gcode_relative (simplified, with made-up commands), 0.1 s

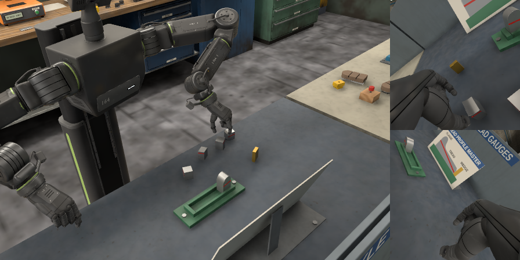R 383 -421 151, 0 1 -100, 95 30 0, 27, tips 13 12 105, 12 67 106, 5 37 62, -8 34 55, -18 33 50. L 417 194 68, 1 0 -100, -97 -23 -1, 27, tips 13 -12 105, 13 -66 106, 5 -36 62, -9 -33 56, -18 -33 50. Base. Camera 1003 -657 806, -53 63 -57, 79 61 -5

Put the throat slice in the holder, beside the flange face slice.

T1 G91 G1 X0.0 Y0.0 Z0.0 A0.0 B0.0 C0.0 S27.7
T2 G91 G1 X0.6 Y-1.7 Z-1.7 A0.0 B0.0 C0.0 S26.7
